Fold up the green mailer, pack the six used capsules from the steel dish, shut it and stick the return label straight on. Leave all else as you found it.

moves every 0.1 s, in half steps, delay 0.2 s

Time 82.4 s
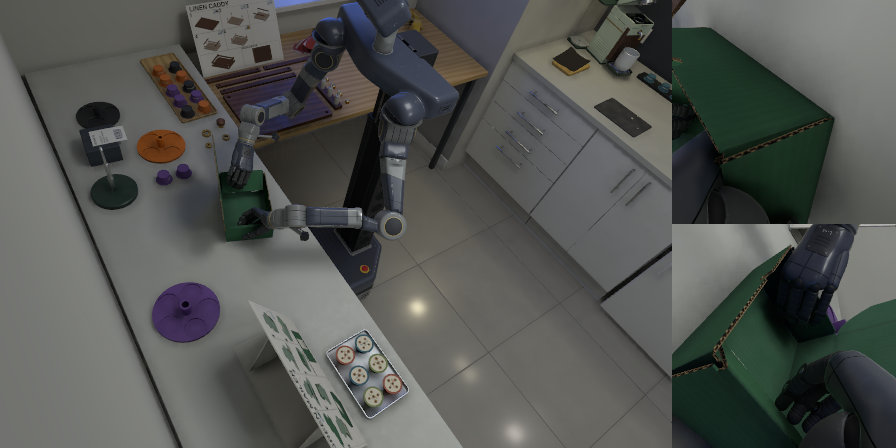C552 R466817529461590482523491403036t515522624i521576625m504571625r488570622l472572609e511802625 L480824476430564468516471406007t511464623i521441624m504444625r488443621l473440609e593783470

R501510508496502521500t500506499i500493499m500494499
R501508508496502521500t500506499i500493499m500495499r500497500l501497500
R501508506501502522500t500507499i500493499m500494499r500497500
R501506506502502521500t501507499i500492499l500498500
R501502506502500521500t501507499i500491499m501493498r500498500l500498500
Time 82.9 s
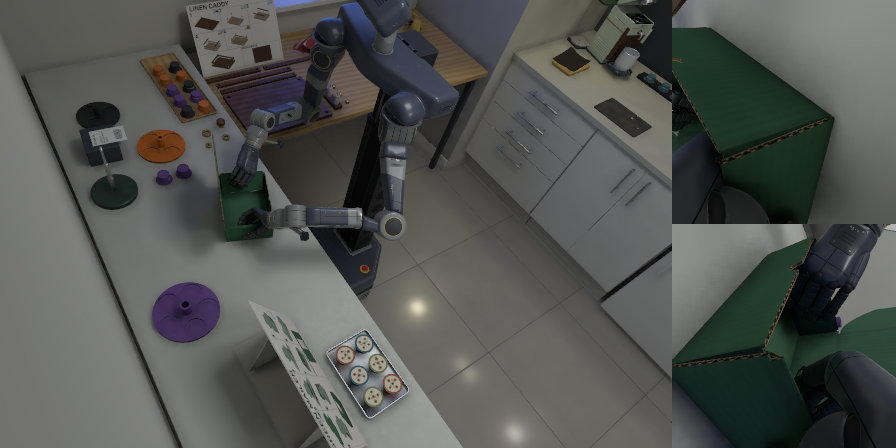C552 R466819530444581481522492403024t515529623i521570625m504566625r488566622l472568609e530806621 L480824476430564469516471406007t511464623i521441624m504444626r488443621l473440609e593783470

R501500506503500523500t501508498i500490498m501492497r500498500l500497500
R499500509503502523500t501510497i500489497m501491497r500497500l500497500e586486448
R498502510503502516500t501512497i499488497m500491497e554488468
Rt501512497i499488497e523494488
R491500508489502500500t501513496i499487497
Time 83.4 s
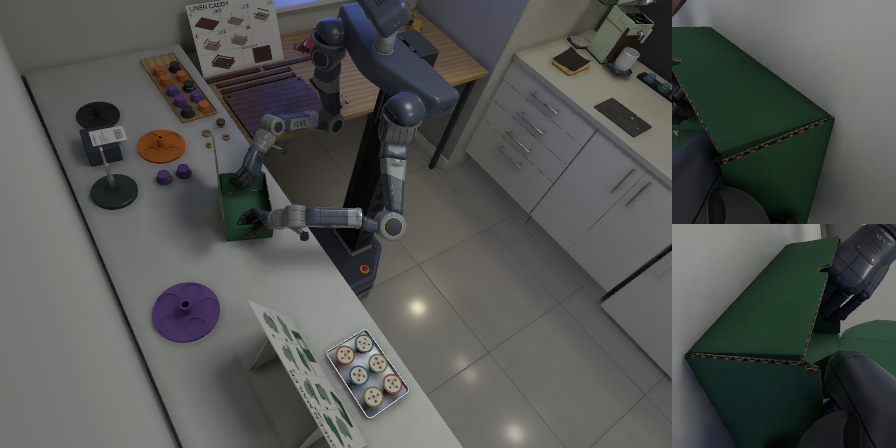C552 R466819531430569482523498403019t515532623i521568625m504564625r488562622l472564609e552805609 L480824476430564469516471406007t511464623i521441624m504444626r488443621l473440609e592783470

R486502508474502496500t501513496m500491497
R486504508469500494500t501515495i499485496m500490496r500499500l500498500 Lt500489496i499507498m501500500
R491504508469500494500t502516495m501489496
R491506510471502493500t504518494i500485495m501487495r500495498
R491508510473502494500t505518494r500493498
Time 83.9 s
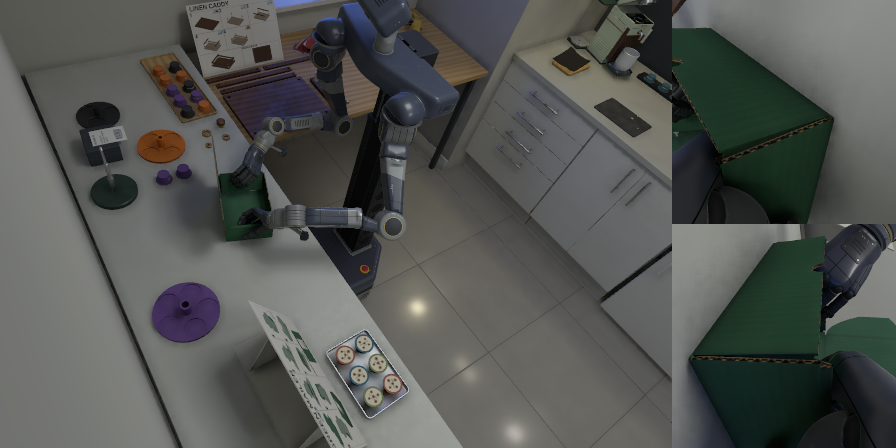C552 R465820531431566470524481405017t513533623i521566625m504564625r488562622l472562609e557803608 L479824476430564468516471406007t511464623i521441624m504444626r488443621l473440609e592783470

R492510508483502496500t506519493i499485495m500486494r500492497l500499500
Rt507520493l501497499
R492508506t509521492m500485493r501490496
hold
R492510506t510523491i500485495l501497499
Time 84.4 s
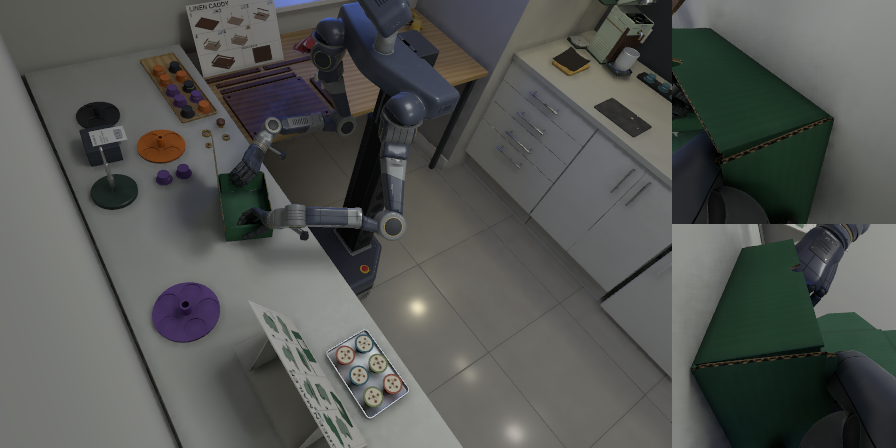C552 R466820531433563460523467409015t511534622i520565625m504564626r487564623l472563609e559802608 L479824476431565468516471406007t511464623i520441624m505443626r488443621l473440609e592783470

hold
Rt511524491i500484495m501484493
R492508506t511525490
Rt511526489i499483494m501484492l500497500
Rt512527488m501483492
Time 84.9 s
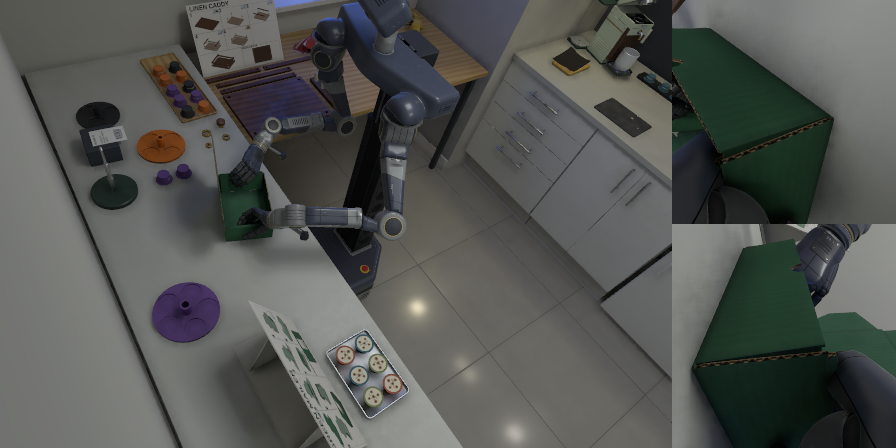C552 R465820531433563461523467408014t511535622i521564625m503564626r487564623l472563609e559802608 L479824476431565468516471406007t511464623i520441624m505443626r488443621l473440609e592783470

hold
Rt513529488i499482493l501495499
hold
Rt513530486i500481492m501482491r501489496
hold
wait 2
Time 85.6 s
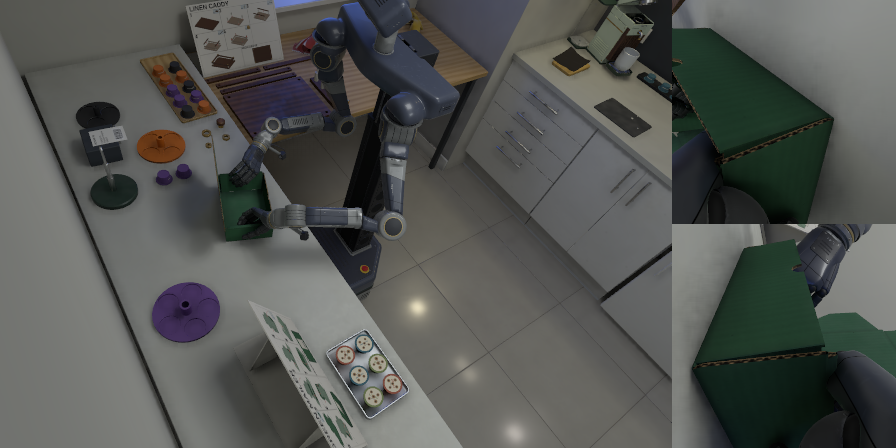C552 R465820531433563461523467408014t511535622i521564625m503564626r487564623l471563609e559802608 L479824476431565468516471406007t511464623i520441624m505443626r488443621l473440609e592783470

R489512505t514530486
R486516504497500497500t514523491i499485495m501487494r501491496
R486518504t514517494i499489496m501489495r501492497l501496499
R486522504t505516495i499492498m501492497r501495498l501497499
Rt505513496i500493498m501493497r501496499
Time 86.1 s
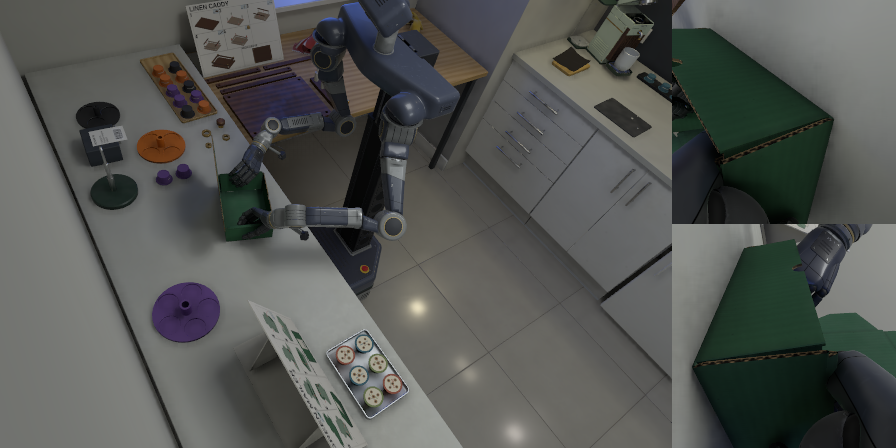C552 R465820531433563460524467409014t512535622i521564625m503564626r487564622l471563609e558803608 L479824476431564468516471406007t511464623i520441624m505443626r488443621l473440609e592783470

Rt505511497i500494498l501497500
Rt505509498i500494498m500493498r500496499l501498500
Rt505508499i500495499
Rt506511497i500493498r500495498l501497499
R486518504t507523491i499486496m501489496r501494498l501496499
R486516504t509533484i499481493m501486494r501493497
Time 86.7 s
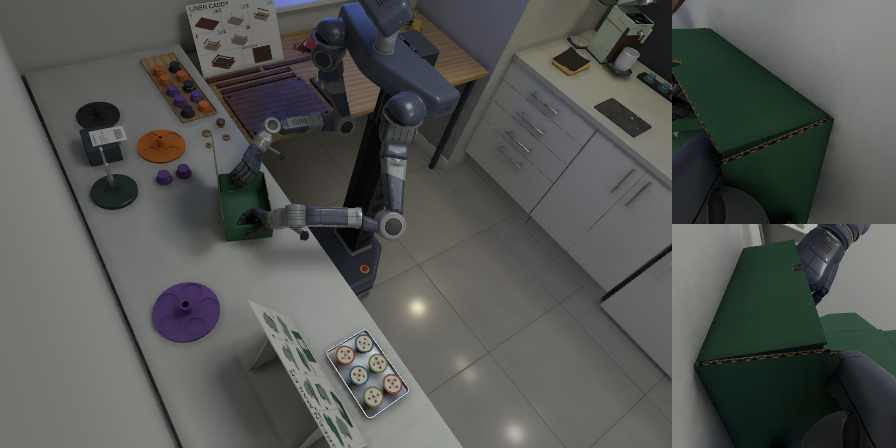C552 R465821531433563460523466409015t510534622i521565625m503565626r487565623l472565610e559803608 L479824476431564468516471406007t511464623i520441624m505443626r488443621l473440609e592783470

Rl501497499
Rt509533484i499482493m501486494
Rr501494498
R487514501l501497500
hold
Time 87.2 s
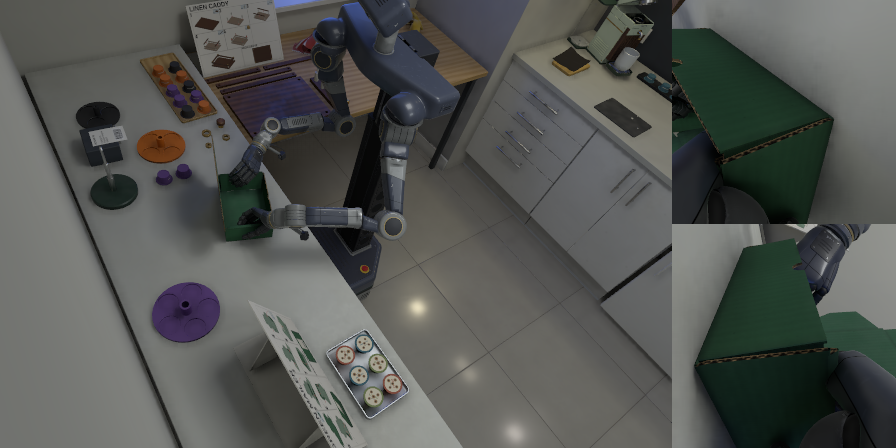C552 R465821531434563460523467409011t510536622i520562624m504563625r487565622l472566609e558803608 L479824476431565468516471406007t511464623i520441624m505443626r488443621l473440609e592783470

hold
R487520501
R489526500t508526489i500487495m500489496r500495499
R489530500t507520493i500491497m500491497r500496499l500497499
R489534500t507515495i500493498m500492497
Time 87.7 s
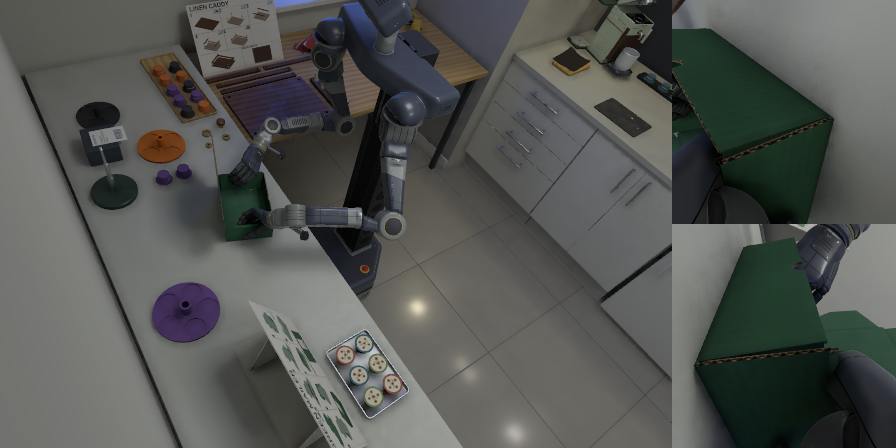C552 R465821531433563461522466408010t510537621i520561624m505563625r488565622l473567610e558803608 L479823476431564468516471406007t511464623i520441624m505443626r488443621l473440609e592783470

R489538500t507513496i500495498m500493497r500496499l500497499
R489540500t507510498i500496499m500493498r500497499l500498500
Rt507509498i500497499m500494498
Rt507507498l500498500
Rt507506499i500499500
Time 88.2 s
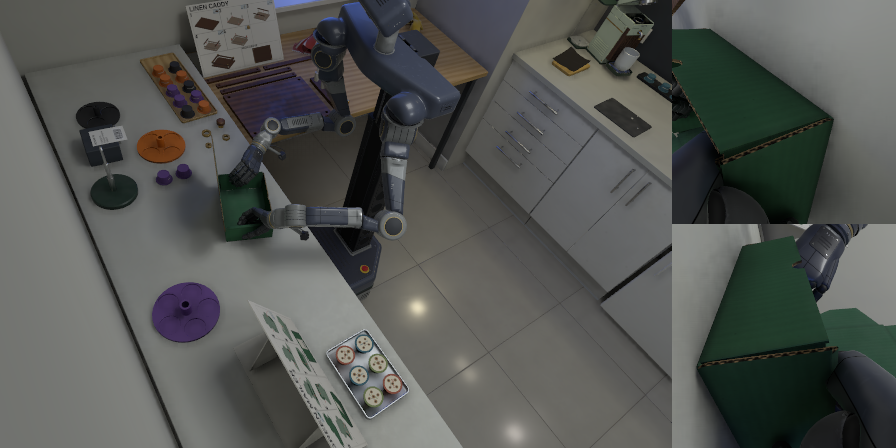C552 R465821531434564461521466408008t509537621i521560624m504562625r487565622l472569609e558803608 L480823476431564468516471406007t511464623i520441624m505443626r488443621l473440609e592783470

Rm500496499
R488534498t507505499i500501500l500498500
Rm500498499
hold
R489526500t507513496i500497499m500497498r500497499
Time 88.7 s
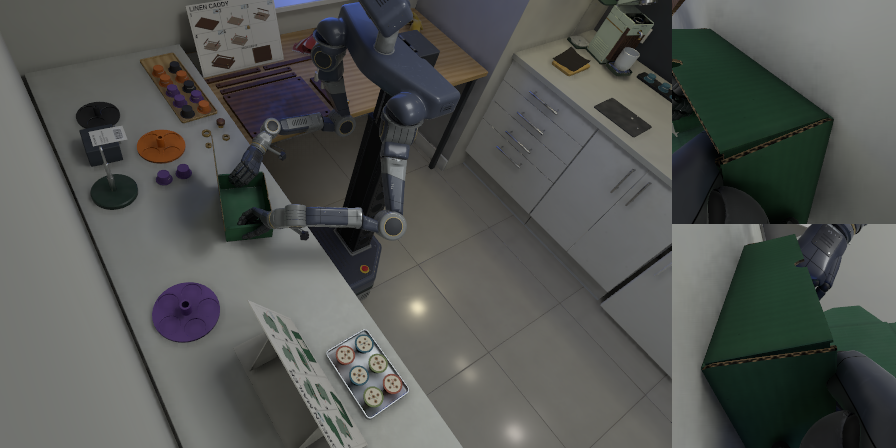C552 R465822531435566462520466408008t509536622i521559623m504559625r487564622l472570610e558803608 L480824476431564468516471406007t511464623i520441624m505443626r488443621l473440609e592783470

R489518500t508526489i500490497m500493497r500496499l500497499
R488510498t509531484i499487495m500491496r501495498e498500496
R488506498t509532483i499488495m500489495e497500497
R491504499t509533483e494502502
R491502499
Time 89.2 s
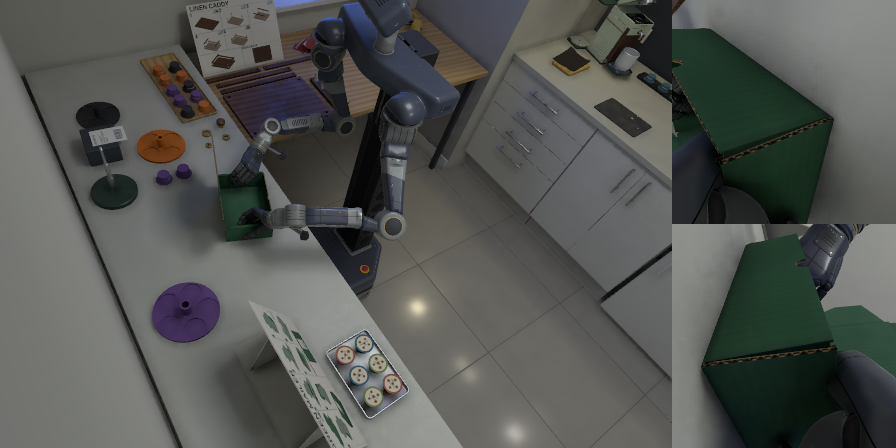C552 R465822532435566462520467408004t510538622i520555622m504559624r488564621l473570609e559803607 L479824476431565468516471406007t511464623i520441624m505443626r488443621l473440609e592783470

hold
hold
hold
R494508501t509530486i500490496m501490496r500496499
R494514501t508523490i500494498m501492497r500497499l499498500
R494520501t507519492i500496498m501493497
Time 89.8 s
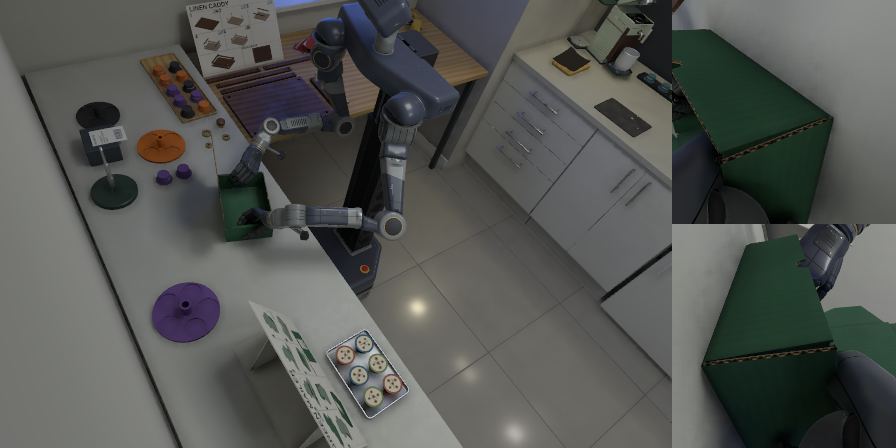C552 R465822531435565462521467408004t510538622i520554622m503559624r488564621l473570609e558803608 L479824476431565468517471406007t511465623i520441624m505443626r488443621l473440609e592783470

R494526501t507516494i500497499m500494498r500497499l500498500
R493530499t507514496i500498500r500498499
R491532499t506512496i500499500m500495498l500498500
Rt506511497l500499500
R493530499501496508500t507510497i500500499r500498500
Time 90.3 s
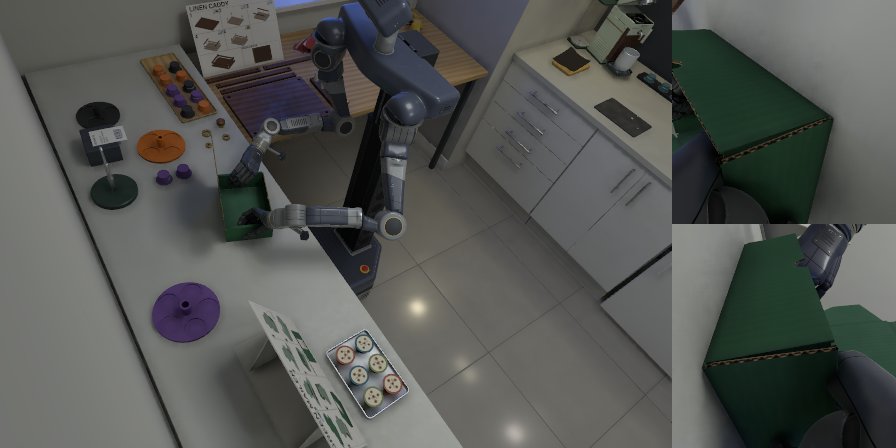C552 R465822531435566461520466408005t510537622i520556623m504559625r488565621l473571609e558803608 L480824476431564468517471406007t511465623i520441624m505443626r488443621l473440609e592783470

R494518496514496512500
R493506494526496515500t506509498m500495498
R494502492530496515500i500499500 Lt501489497i501505499m500504498
R496500491530498515500i500498500
R495502493518500512500r500498499 Lt501488496i500505498m500501499
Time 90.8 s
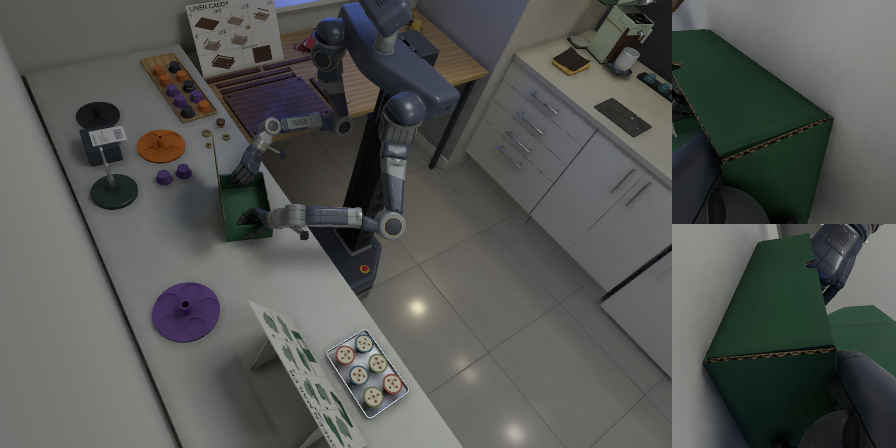C552 R465822532433568470522480405005t512538622i521558623m504560625r488564622l473570609e554804610 L479824476431565468517471406007t511465623i520441624m505444626r488443621l473440609e592783470

R496502495505500507500m501496499
Rt502509497i500497499r500499500
R499502498m500496499
R499502498501500502500t501511496i500496499m500495499 L499510503501504502500t500485495i500507498m500502499r500501500
R498502494508498503500t502515494i500494498m500494498r500498500 L496506500511498504500t501482493i500509497m500503499l500501500
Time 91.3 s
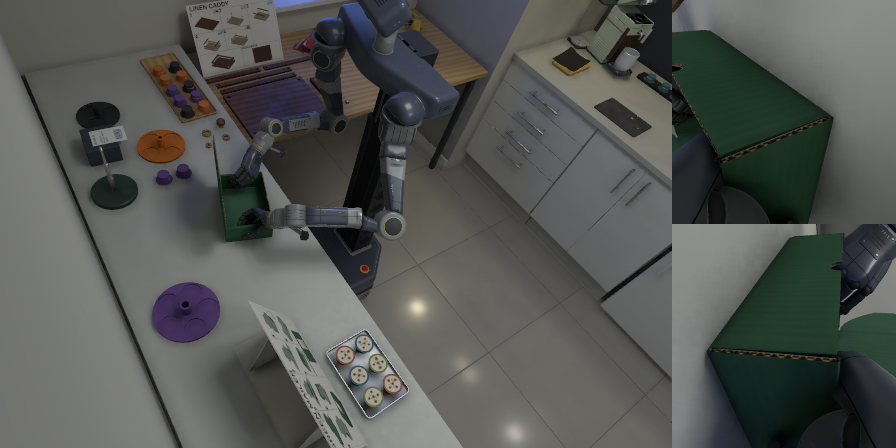C552 R464822531429567478524493403005t513538623i521558624m505559625r488562621l473570609e552805611 L479824476431564468517471406007t511465623i521441624m504444625r488443621l473440609e592783470

R495500493515498504500 L492500497522494506500t501481493r500502499
R496500495519498505500t501516494i500493498 L490496498527492508500
R495496498518498505500r500498500 L492490501525490509500
R487482501511494504500l500499500e409502546 L497472508516490506500l500501500
R481468502503490501500t500513495i499493498m500496499e391494551 L498460512506490504500m500504498r500499501
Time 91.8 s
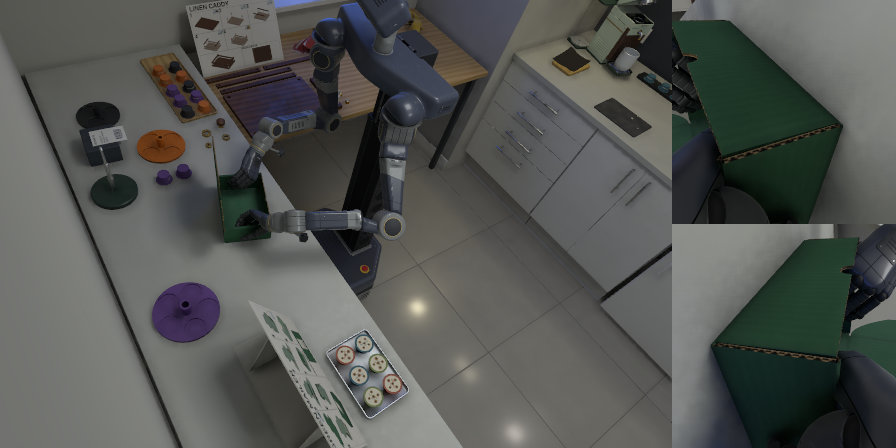C552 R463822530428567485525505403005t514538623i521558624m504558625r488560621l473570609e540807617 L478823475431567473524486404005t511464623i521443624m504444626r488445620l473441609e593786472

R469474505500484500500t499510496i499495498m500498499e397484544 L496470517501486502500
R460488502500480500500r500499500 L495488519500482500500t502488496i500504498m500502499
R455498502500478500500m500498500 L496498521500480500500t502486495i499505498m500503499r500502499
R457500501500476500500t498512496i500496499 L496500521500480500500t503484494i499506497m500504498e502510510
R457500501500476500500r500499500 L495498524501478502500t503482493i499508497l499501500e497512514
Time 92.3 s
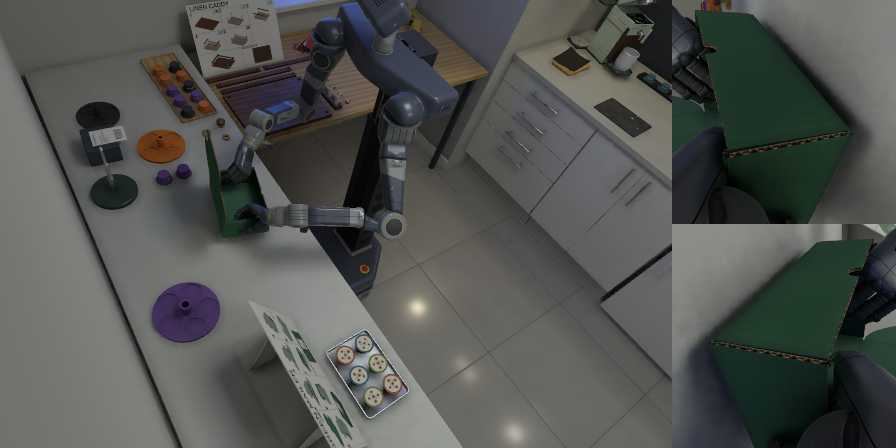C552 R454817530429567477538509408005t514537623i521558624m504557625r488558621l473569609e514803628 L476817477434567466539491408005t510463623i521443624m504443626r488443621l473442609e594787474

R459498500500480500500 L495498524501480502500
R476498500498488501500 L498498516500488500500t503481493i500509497m500505498
Ll500501500
Rt498513495i500494498m500497499r500499500
hold
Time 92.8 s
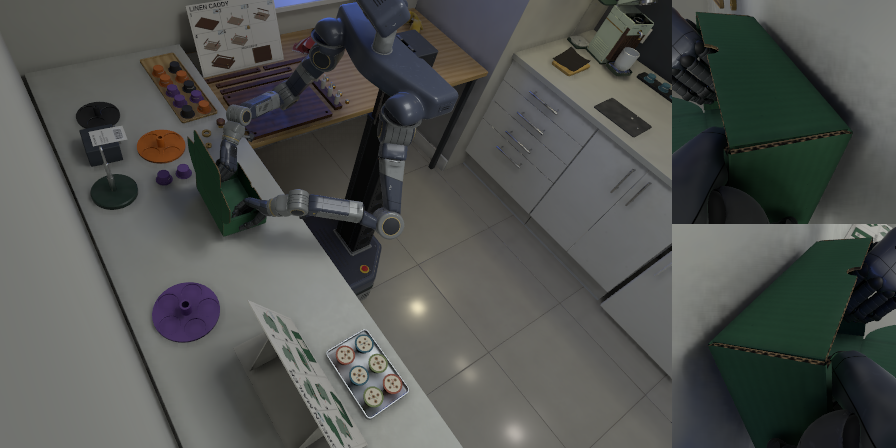C552 R445817530434567466553508415005t513537623i521558624m504557626r488557621l473569609e501797631 L475817481441567455553491416005t510463623i521443624m504443626r488444621l472443609e593790477

Rt498516494i500493498 B500501501
Rt499518493i500492497m501496499r500498499l500499500 B500507507
Rt498518493 B499519518
Ri499491497 B497533531
Rr500499500l500499500 Lt502487496i499505498m500503500r500501500l500501500 B495544542
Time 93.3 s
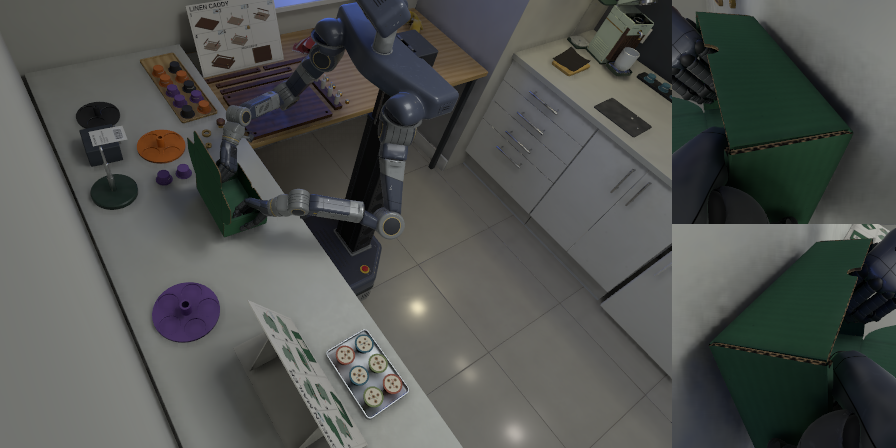C552 R446817527435567464554508416005t513537623i521558624m504557626r488556621l473569609e502797626 L477817478441567454554491416005t510463623i521443624m504443626r488444621l472444609e598790474

B495552551
B494557555
L500498504t503486495i500506498l500501500 B494559556
Lt503483494i500507497m500504498 B494556555
R502498504 Lt503481493i500508497r500502499 B494550550
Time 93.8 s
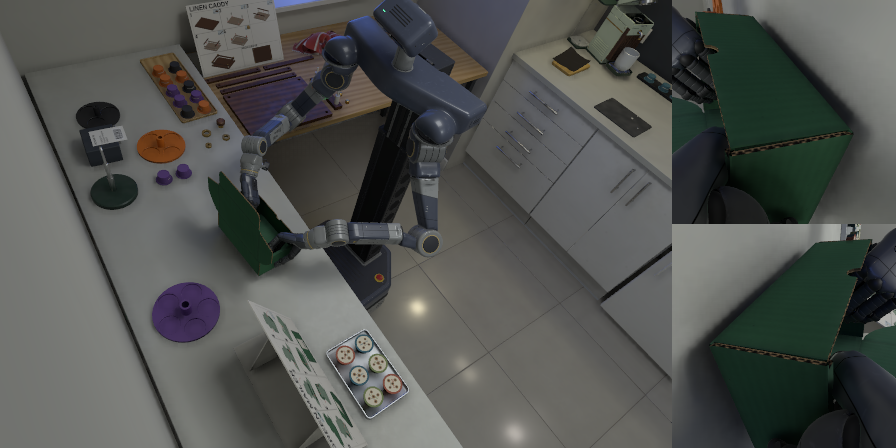C552 R476817482442567453568509427005t513537623i520557624m505557626r488556621l473568609e514797589 L516817440450567445568491427005t510464623i521443624m504443627r488444621l473445609e637790458

Li499509497m501505498 B495542541
Rt497519492l500499500 Lt503480492 B497531530
Lm500504498 B499518518
hold
hold
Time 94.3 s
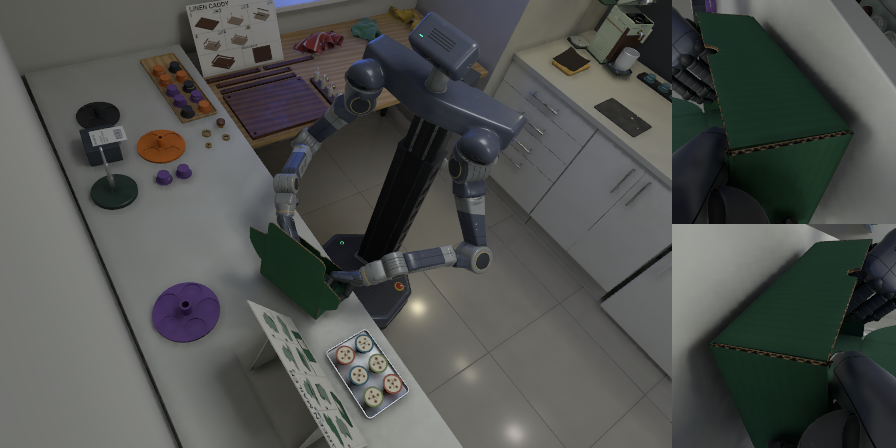C552 R509816449450566445579509439005t512537623i520557624m505557626r488556621l473567609e526797564 L554817414459567438579492439005t510463623i521444624m505444626r488444621l473445609e666790451

hold
hold
hold
hold
hold
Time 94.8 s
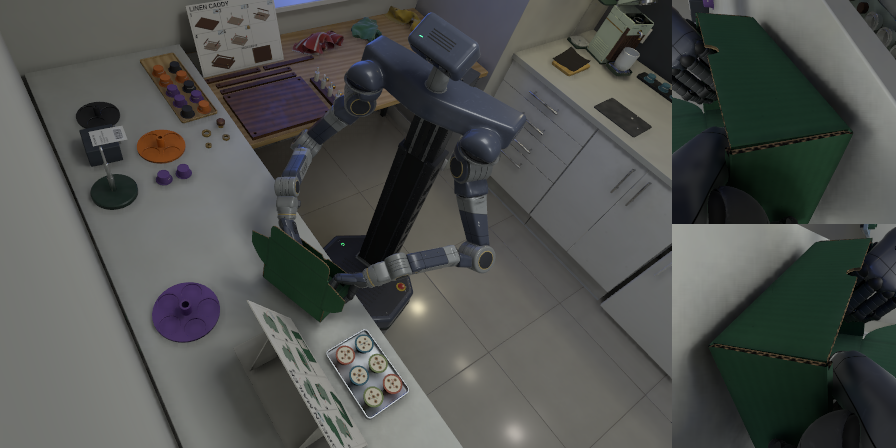C552 R508817449450567445579508439005t512537623i520557624m505557626r488556621l473567609e526797564 L553817414460567438579491439005t510463623i520443624m504443626r488444621l473445609e666790452

R501500502
hold
hold
R503516507 L501514508
R505532511 L504528514
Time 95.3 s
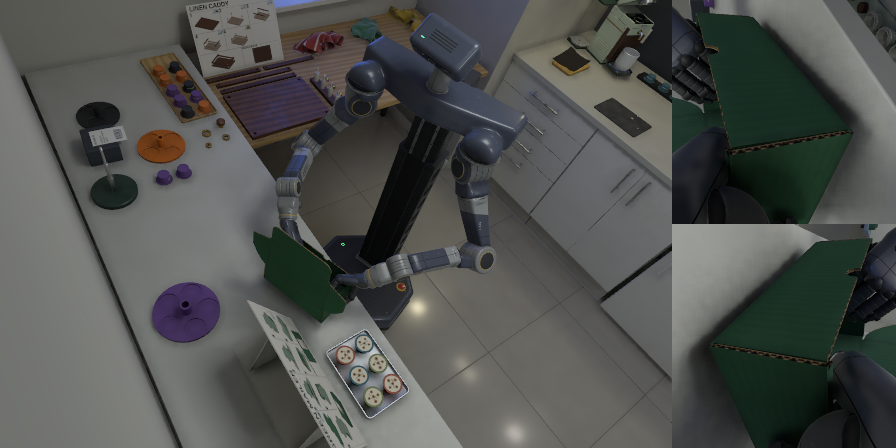C552 R508817449450567445579508439005t512537623i520557624m505557626r488556621l473567609e526797564 L554817414460567438579491439005t510463623i520443624m504443626r488444621l473445609e666790451

R504532509 L503530512
R502524506 L501524508
R502516504 L500512504498500501500
hold
R501510502503498501500
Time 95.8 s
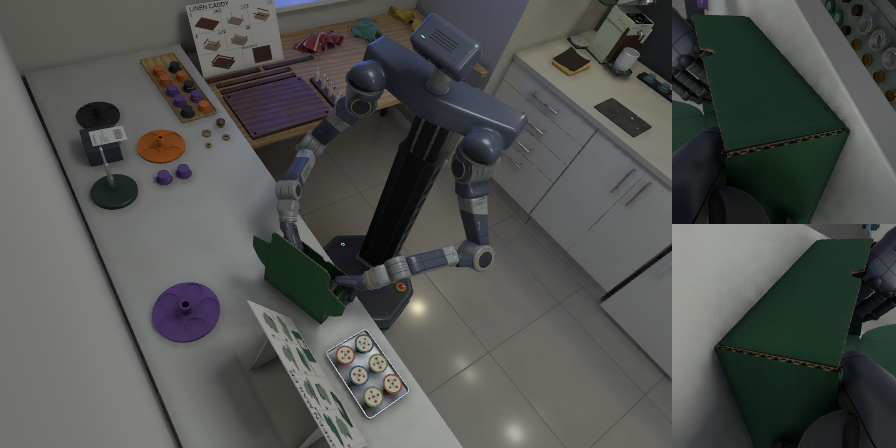C552 R509822450450566444579508439005t510538623i520557624m505557626r488557621l473567609e530799566 L554823415460568438579491440005t511463623i520443624m504443626r488444621l473445609e666792455

Rt499518492i500490496r500499500l500499500
Rt499514495i500493497m500497499 L499504503t502485494i500507497m500503499r500501500
R498508496t500505498i500498499m500499499r500499500 L494502496t501495498i500502499m500501499
R493504490501500502500t500499500i500501500m500501500r500501500l500502500 L491500489t500501500i500499500m500499500r500499500l500499500
R493502490t500499500i500503500m500503500r500503500l500503500 L491498489497502503500t500502500i500497500m500497500r500497500l500497500
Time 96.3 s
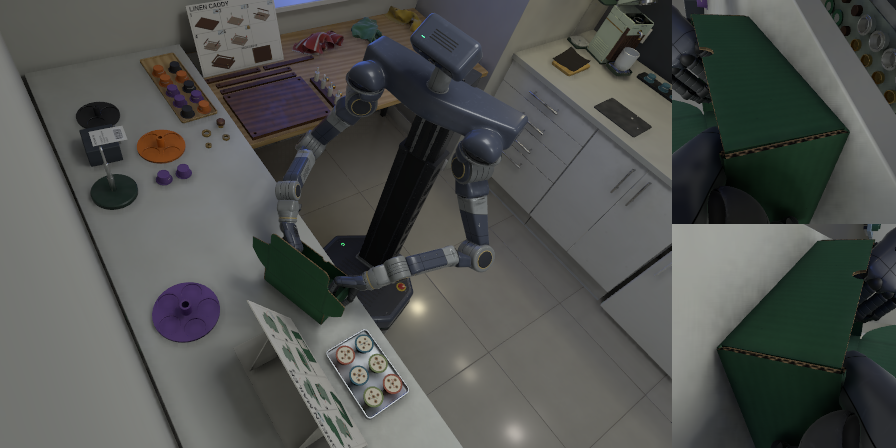C552 R509823450450567445579508439005t510537623i520557624m505557626r487557622l472566609e529798565 L554823415461568438579491440005t511464623i521443624m504443626r488444621l473445609e665792454

R496496495t500498500i500504500m500504500r500504500l500505500 L495492493t499502500i500496500m500496500r500496500l500496500
R498476501498500501500t500497500i500504500m500505500r500505500l500505500 L500476500t499503500i500496500m500495500r500495500l500495500
R499454503497500499500t503493501i500505501m500508500r500508500l500504500 L503454501t502507501i500494501m500492500r500492500l500491500
R499428503501500491500t504494501m500506500l500501500 L503428501509500501500t503506501l500492500
R499412503505502481500t504496501i501503501l500497500 L502412499522498499500t503503501i500497501l500493500
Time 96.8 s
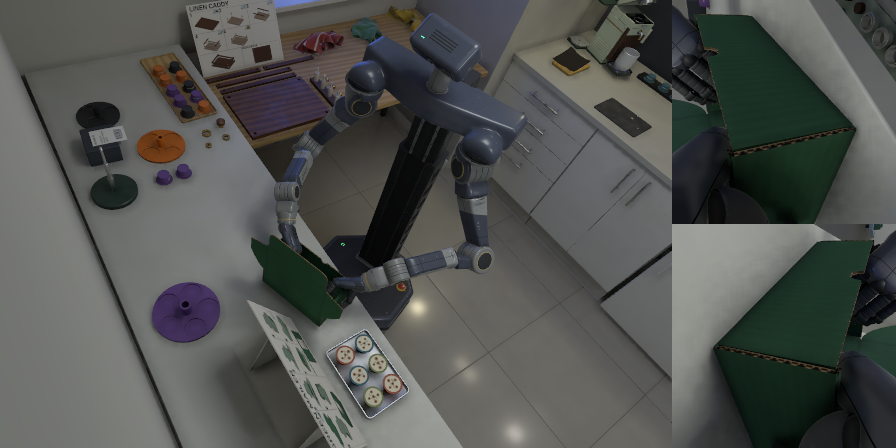C552 R507819448450567445579508439015t510533623i520562624m505562626r487562622l472572609e526797564 L553820414459567438579492439015t510468623i521438624m504438626r488439621l473440609e665790451

R494424507510504474500m500500499 L507424495528496494500t502501500i500498500m500499499l500496500
R491448510517506473500 L513448494531494491500i500499500
R491470515521508473500t501500500i500501500l500499500 L517470495529492487500t501500500r500499500
R490482517522508475500 L520482496529492485500e490466467
R491488519522508475500 L520488496529492485500
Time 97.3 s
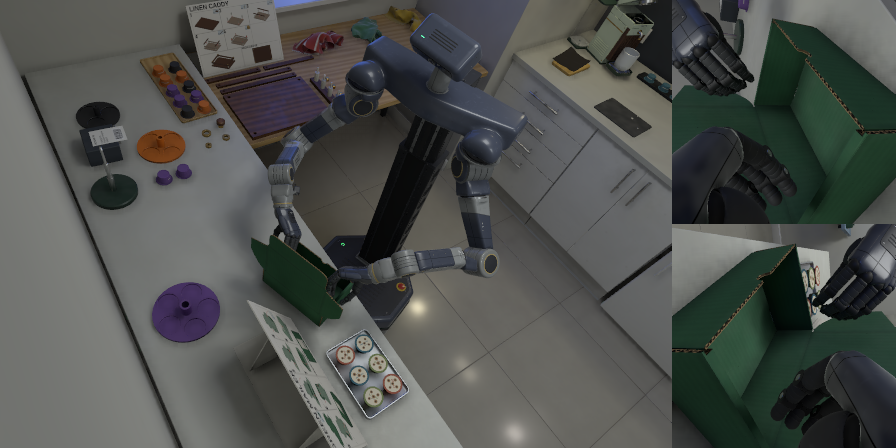C552 R506802450463581454577499436024t514527624i521566625m505566625r487567622l472570609e513788558 L555802413465581453581501441024t514473624i521434625m504433625r488434621l473431609e662780440

R491490519522508475500 L519488494529492485500
R488490518522508475500e471468484 L519490494530492483500
R488490518523508477500 L521490493530492483500
R488490518523508477500 L522490495528492484500
R489490520522510475500 L522492495528492484500
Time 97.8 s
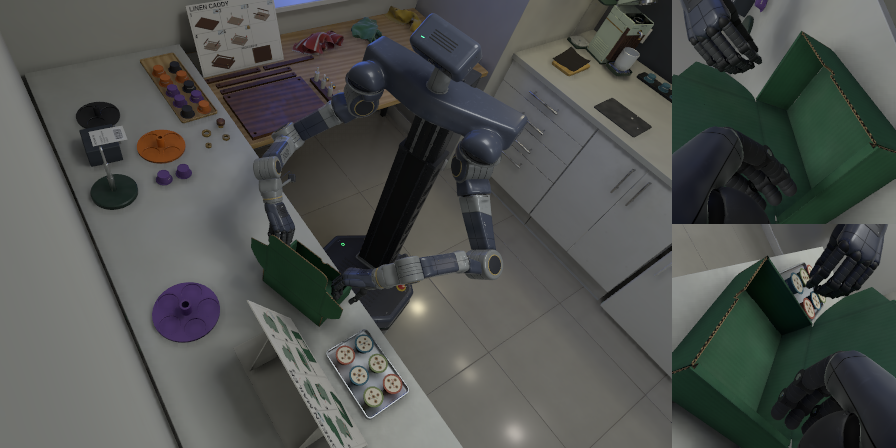C552 R504800456482595475571496430024t515527624i521567625m505566625r487567622l472569609e505780553 L561800412481595476585504448024t515473624i521434625m504433625r488433621l473431609e660773433

R491492519522510475500 L519492494528490484500
R490492517523508477500 L519492494530490483500
R488492518523508477500 L521492493530492483500
R488492518522508475500 L521492493528492484500e485474485
R489492520522508475500 L522492495528492484500
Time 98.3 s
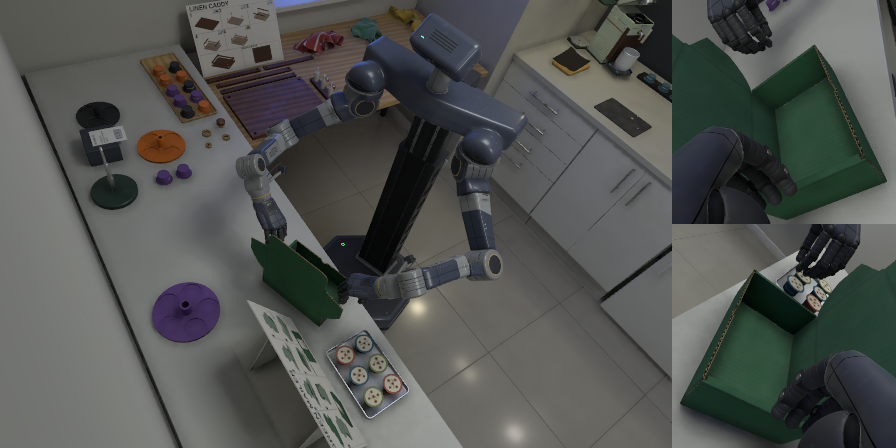C552 R502798461503600498564496423024t515527624i521567625m505566625r487567622l472569609e501774549 L567798411497600503590504457024t515473624i521434625m504433625r488433621l473431609e655767429

R489492520523508477500 L522492495529492485500
R491492519523508477500 L520492496529492485500
R490494517521508478500 L519492494526492484500
R494496511513504486500 L512496497516496491500
L504498500506498498500
